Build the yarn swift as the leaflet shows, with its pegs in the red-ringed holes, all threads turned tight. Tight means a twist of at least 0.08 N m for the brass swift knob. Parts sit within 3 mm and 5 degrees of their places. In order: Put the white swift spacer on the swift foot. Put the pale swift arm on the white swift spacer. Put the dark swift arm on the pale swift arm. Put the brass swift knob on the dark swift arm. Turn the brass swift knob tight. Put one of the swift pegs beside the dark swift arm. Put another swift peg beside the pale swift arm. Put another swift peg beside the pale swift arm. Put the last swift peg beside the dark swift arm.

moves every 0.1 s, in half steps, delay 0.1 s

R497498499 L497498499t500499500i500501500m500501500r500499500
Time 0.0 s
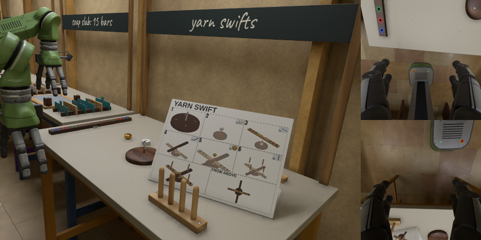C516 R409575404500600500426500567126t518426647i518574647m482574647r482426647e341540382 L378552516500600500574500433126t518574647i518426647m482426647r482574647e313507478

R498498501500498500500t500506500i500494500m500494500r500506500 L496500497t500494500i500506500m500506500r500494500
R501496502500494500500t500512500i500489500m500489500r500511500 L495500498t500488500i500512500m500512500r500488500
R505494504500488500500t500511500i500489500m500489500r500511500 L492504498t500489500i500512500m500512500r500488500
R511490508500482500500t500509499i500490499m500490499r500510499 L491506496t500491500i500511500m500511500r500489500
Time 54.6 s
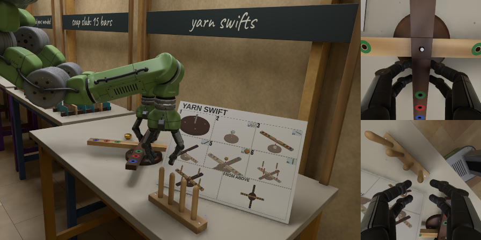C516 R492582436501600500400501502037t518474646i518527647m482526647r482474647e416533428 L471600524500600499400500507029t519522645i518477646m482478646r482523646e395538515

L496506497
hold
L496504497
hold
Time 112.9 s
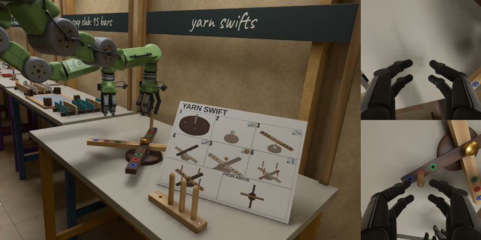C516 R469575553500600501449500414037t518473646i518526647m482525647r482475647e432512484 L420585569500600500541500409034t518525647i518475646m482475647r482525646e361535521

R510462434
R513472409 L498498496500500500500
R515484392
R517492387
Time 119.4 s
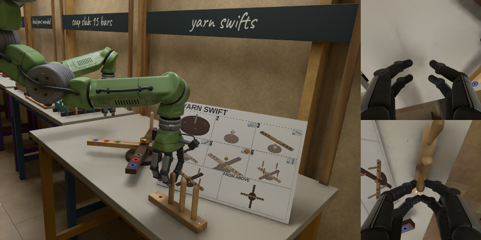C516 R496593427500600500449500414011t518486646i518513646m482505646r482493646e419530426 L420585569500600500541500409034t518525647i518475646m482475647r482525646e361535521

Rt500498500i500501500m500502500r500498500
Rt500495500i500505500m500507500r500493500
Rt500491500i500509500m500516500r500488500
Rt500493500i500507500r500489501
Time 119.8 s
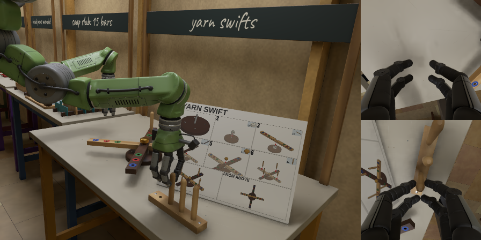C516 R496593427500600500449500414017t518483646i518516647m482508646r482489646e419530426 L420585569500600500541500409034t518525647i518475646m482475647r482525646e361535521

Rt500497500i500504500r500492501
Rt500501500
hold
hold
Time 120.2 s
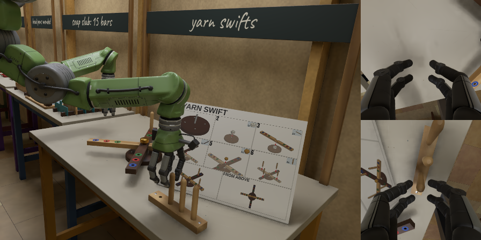C516 R496593427500600500449500414030t518477646i518522647m482522646r482479647e419530426 L420585569500600500541500409034t518525647i518475646m482475647r482525646e361535521

hold
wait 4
R499492498t500496500i500504500m500504500r500495500
R499482498
R497472499m500504500r500496500
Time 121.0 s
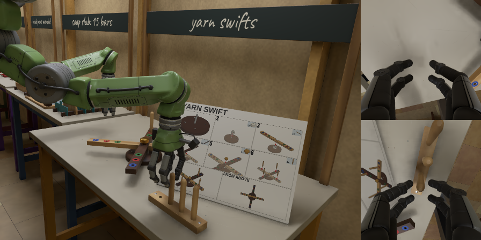C516 R497592426500600500449500414032t518476646i518524647m482524646r482476647e419530426 L420585569500600500541500409034t518525647i518475646m482475647r482525646e361535521

R496466502
R498462501
R499466498
R497474499
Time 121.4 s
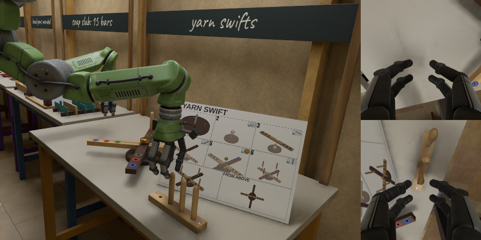C516 R497585427500600500449500414037t518474646i518526647m482526646r482474647e419528426 L420585569500600500541500409034t518525647i518475646m482475647r482525646e361535521

R497482499
R498490501
R500496500499500498500
hold
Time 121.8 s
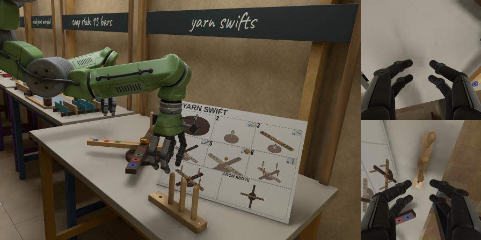C516 R497582427500600500449500414037t518474646i518526647m482527646r482473647e419526426 L420585569500600500541500409034t518525647i518475646m482475647r482525646e361535521

hold
R497498499
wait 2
R497512499
R497526499
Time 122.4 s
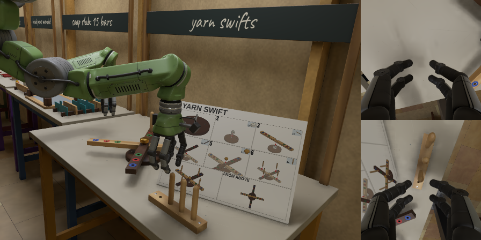C516 R497582427501600500449500414037t518474646i518526647m482527646r482473647e419526426 L420585569500600500541500409034t518525647i518475646m482475647r482525646e361535521

R497536499
R496540497
R496536497
R499526498500500500500
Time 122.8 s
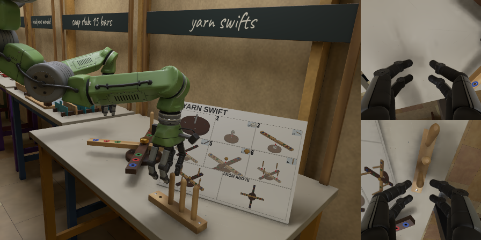C516 R496590426500600500449500414037t518474646i518526647m482527646r482473647e419529426 L420585569500600500541500409034t518525647i518475646m482475647r482525646e361535521

R500514500
hold
hold
hold
hold
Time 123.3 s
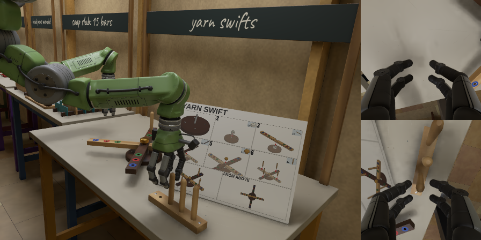C516 R496593426500600500449500414037t518474646i518526647m482527646r482473647e419530426 L420585569500600500541500409034t518525647i518475646m482475647r482525646e361535521

R497500499
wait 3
R497490499
R497482499
R497472499
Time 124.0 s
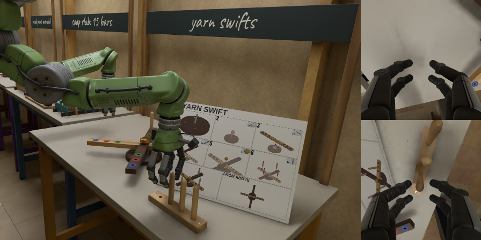C516 R496592426500600500449500414037t518474646i518526647m482527646r482473647e419530426 L420585569500600500541500409034t518525647i518475646m482475647r482525646e361535521

R498464501
R500462500501500502500
R499466498
R499474498
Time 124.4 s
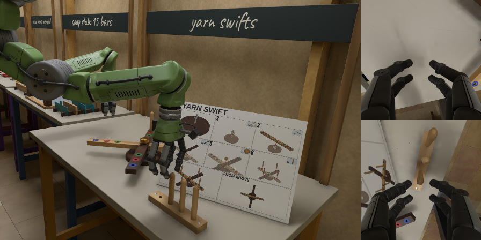C516 R496584426500600500449500414037t518474646i518526647m482527646r482473647e420527426 L420585569500600500541500409034t518525647i518475646m482475647r482525646e361535521

R497482499
hold
hold
hold
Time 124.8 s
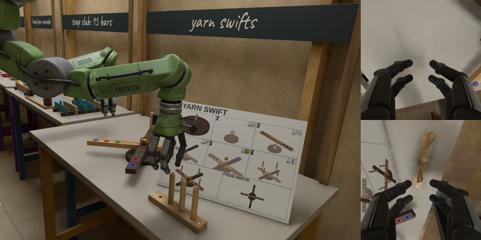C516 R496582426499600500449500414037t518474646i518526647m482527646r482473647e420526426 L420585569500600500541500409034t518525647i518475646m482475647r482525646e361535521

R498498501
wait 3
R499512498
R499526498
R498536501
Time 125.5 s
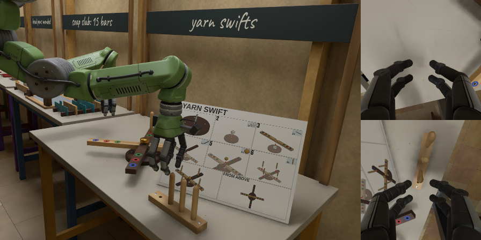C516 R496584426499600500449500414037t518474646i518526647m482527646r482473647e420527426 L420585569500600500541500409034t518525647i518475646m482475647r482525646e361535521

R498540501
R498534501
R497526499
R497514499499500498500
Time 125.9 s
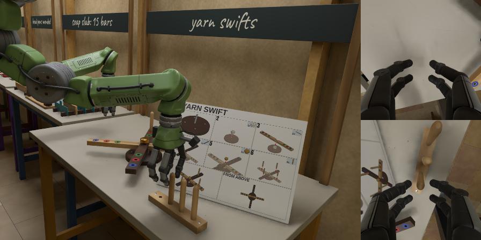C516 R497591427499600500449500414037t518474646i518526647m482527646r482473647e420530426 L420585569500600500541500409034t518525647i518475646m482475647r482525646e361535521

R497504499
hold
hold
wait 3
R500492500
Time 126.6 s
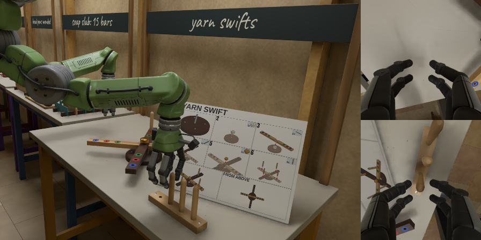C516 R496593426500600500449500414037t518474646i518526647m482527646r482473647e419531426 L420585569500600500541500409034t518525647i518475646m482475647r482525646e361535521

R497482499
R497472499
R497466499
R497464499
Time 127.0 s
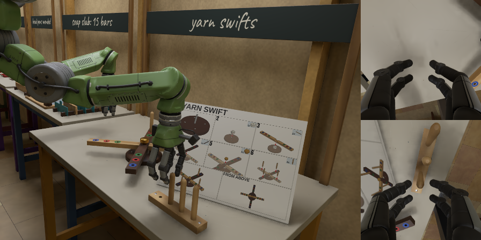C516 R496589426500600500449500414037t518474646i518526647m482527646r482473647e419530426 L420585569500600500541500409034t518525647i518475646m482475647r482525646e361535521

R500464500502500499500
R500472500
R497482499
hold
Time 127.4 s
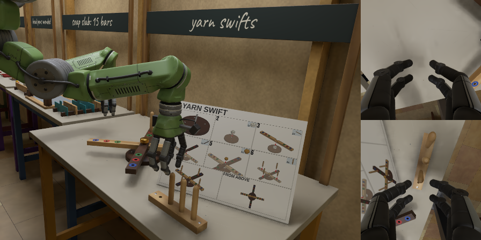C516 R497582426501600500449501414037t518474646i518526647m482527646r482473647e419527426 L420585569500600500541500409034t518525647i518475646m482475647r482525646e361535521

hold
hold
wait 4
R499510498
R499524498
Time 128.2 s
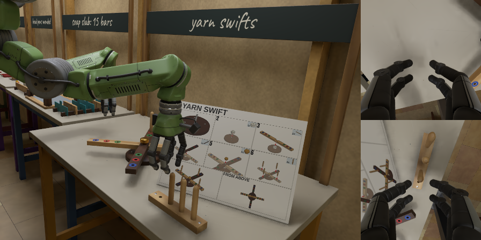C516 R496582426500600500449501414037t518474646i518526647m482527646r482473647e419527426 L420585569500600500541500409034t518525647i518475646m482475647r482525646e361535521

R498536501
R498540501
R499534498
R499524498
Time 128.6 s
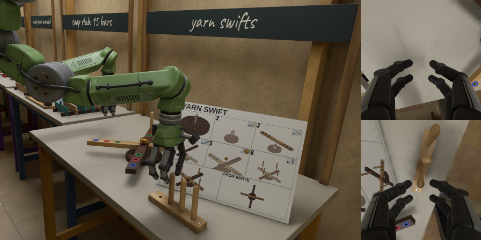C516 R497591426500600500449500414037t518474646i518526647m482527646r482473647e419530426 L420585569500600500541500409034t518525647i518475646m482475647r482525646e361535521

R497514499
hold
R497500499
hold
R498498501498500501500
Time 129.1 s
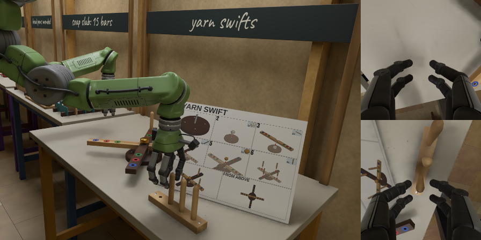C516 R497593426500600500449501414037t518474646i518526647m482527646r482473647e419531426 L420585569500600500541500409034t518525647i518475646m482475647r482525646e361535521

R498498501
hold
hold
Rt500504500i500495500m500495500r500505500
R499500498
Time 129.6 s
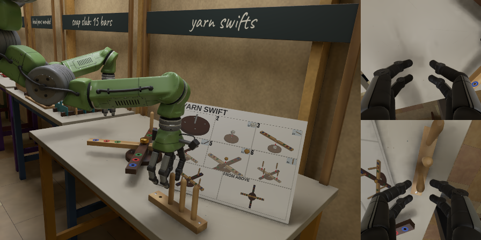C516 R497593426500600500449500414035t518474646i518526647m482526646r482474647e419531426 L420585569500600500541500409034t518525647i518475646m482475647r482525646e361535521

Rt500504500i500495500r500505500
Rt500504500i500495500m500495500r500505500
R498498501t500504500i500495500m500495500r500505500
R498498501502500499500t500504500i500495500m500495500r500505500
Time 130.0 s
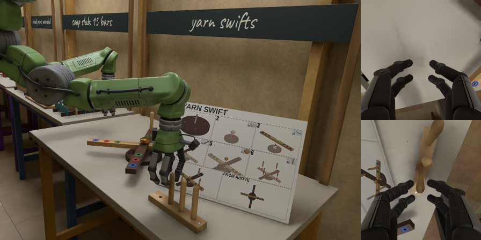C516 R497593426500600500449500414025t518479646i518520647m482521646r482480647e420531426 L420585569500600500541500409034t518525647i518475646m482475647r482525646e361535521

Rt500504500i500495500m500495500r500505500
Rt500504500i500495500m500495500r500505500
Rt500504500i500495500m500495500r500505500
Rt500504500i500495500m500495500r500506500
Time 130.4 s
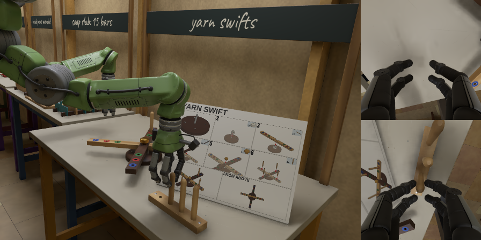C516 R497593426500600500449500414014t518484646i518515647m482515647r482486647e419531426 L420585569500600500541500409034t518525647i518475646m482475647r482525646e361535521

Rt500499500i500499500m500495500r500506500
Rm500495500r500506500
Rm500495500r500506500
Rm500495500
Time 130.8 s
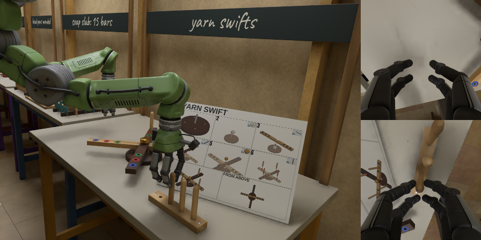C516 R497593426500600500449500414014t518483647i518514647m482508647r482493647e419531426 L420585569500600500541500409034t518525647i518475646m482475647r482525646e361535521

Rt500505498i500491496m500493497r500508496
Rt500517493i500474487m500477487r500523486
Rt500527485i500462475m500465474r500536473
Rt500530483i500460473m500462471r500538470
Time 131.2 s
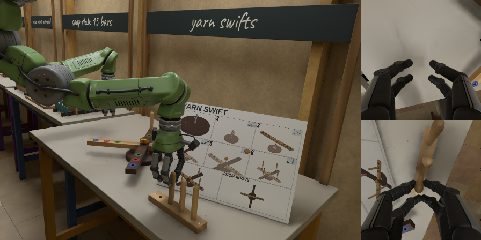C516 R497593426500600500449500414009t518485646i518510646m482506646r482496646e419531426 L420585569500600500541500409034t518525647i518475646m482475647r482525646e361535521

hold
hold
Ri500460473
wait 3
R497488499
R498474501
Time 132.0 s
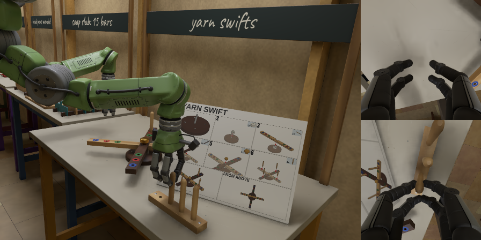C516 R497593426500600500449500414009t518486645i518511646m482505645r482496645e419531426 L420585569500600500541500409034t518525647i518475646m482475647r482525646e361535521

R497460506
R492452515
R488450541
R480454569
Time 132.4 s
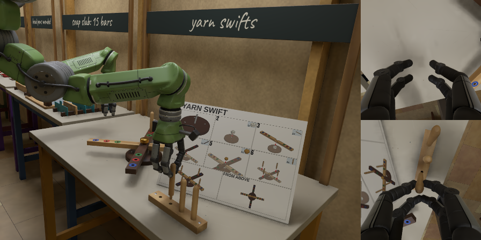C516 R496586428500600500449501414009t518486645i518511646m482505645r482496645e419528426 L420585569500600500541500409034t518525647i518475646m482475647r482525646e361535521

R475460588
R470466597500500500500
R468468601
R465470600
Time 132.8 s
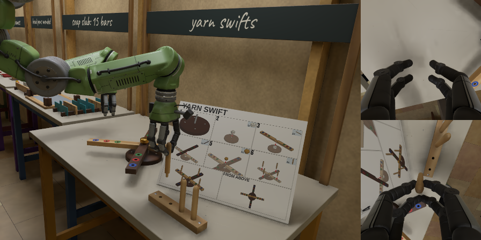C516 R492577446501600500449500414009t518486645i518511646m482505645r482496645e417526429 L420585569500600500541500409034t518525647i518475646m482475647r482525646e361535521

R464468598
R469466598
R479468602
R492476604
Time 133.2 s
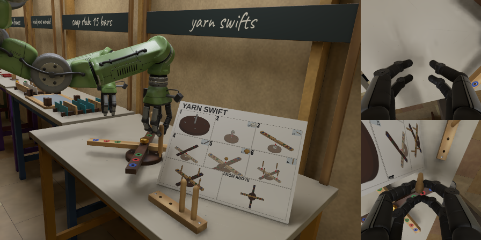C516 R485570467501600500449500414009t518486645i518511646m482505645r482496645e417524434 L420585569500600500541500409034t518525647i518475646m482475647r482525646e361535521

R511486605
R526492604
R539502599
R550510594
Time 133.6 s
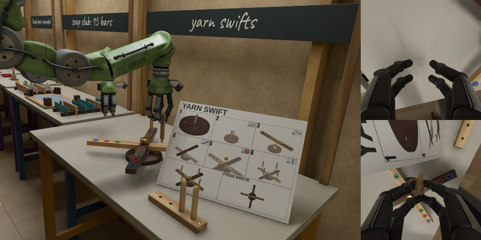C516 R486567490500600499449499414009t518486645i518511646m482505645r482496645e426521446 L420585569500600500541500409034t518525647i518475646m482475647r482525646e361535521

R558520580502500499500
R563526564
R558530541
R547532525
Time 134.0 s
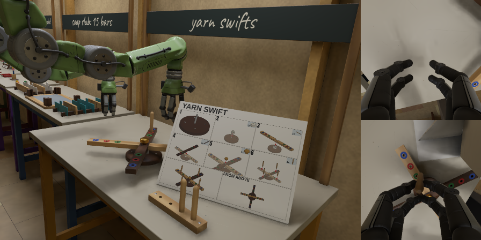C516 R499572510499600499449499414009t518486645i518511646m482505645r482496645e442517462 L420585569500600500541500409034t518525647i518475646m482475647r482525646e361535521

R531528511
R516522500
R507514496
R503508496
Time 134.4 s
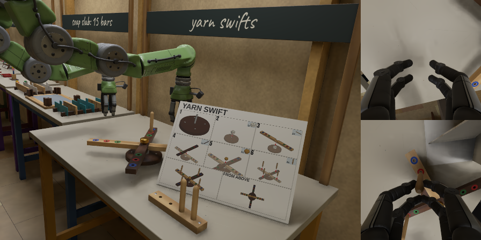C516 R505578513500600499449499414009t518486645i518511646m482505645r482496645e446517464 L420585569500600500541500409034t518525647i518475646m482475647r482525646e361535521

hold
R498502496
hold
hold
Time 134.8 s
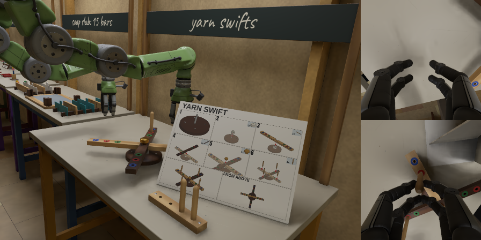C516 R505578513500600500449500414009t518486645i518511646m482505645r482496645e445517463 L420585569500600500541500409034t518525647i518475646m482475647r482525646e361535521

L499498498
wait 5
R496500497
R496504497
R496508497
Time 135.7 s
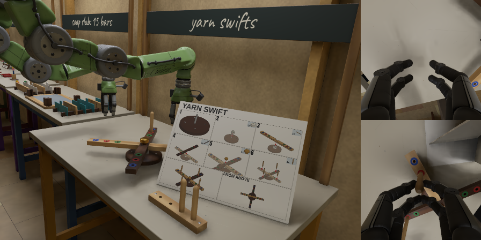C516 R505579512500600500449500414009t518486645i518511646m482505645r482496645e445517463 L420585569500600500541500409034t518525647i518475646m482475647r482525646e361535521

R499508498
R501508497501500502500
R503508496502500504500
R503508496503500505500
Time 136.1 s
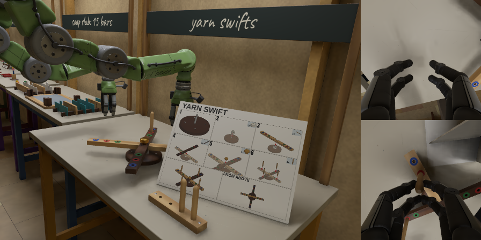C516 R506581512499600500449500414009t518486645i518511646m482505645r482496645e446518463 L420585569500600500541500409034t518525647i518475646m482475647r482525646e361535521

R503508496504500507500
R504508495504500507500
R502510495
R498508496
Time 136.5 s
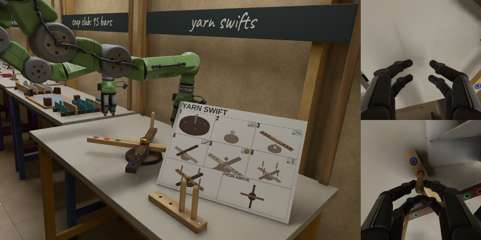C516 R507583512495600502449499414009t518486645i518511646m482505645r482496645e449517463 L420585569500600500541500409034t518525647i518475646m482475647r482525646e361535521

R496510497
R498512496
R498514496
R496514497
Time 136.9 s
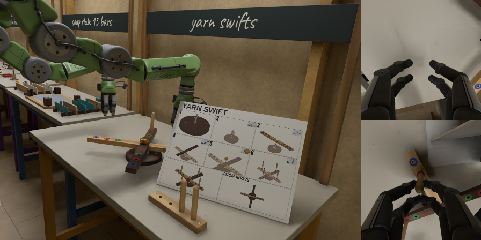C516 R507585512495600502449499414009t518486645i518511646m482505645r482496645e449517463 L420585569500600500541500409034t518525647i518475646m482475647r482525646e361535521

R496510497
R496508497
hold
hold
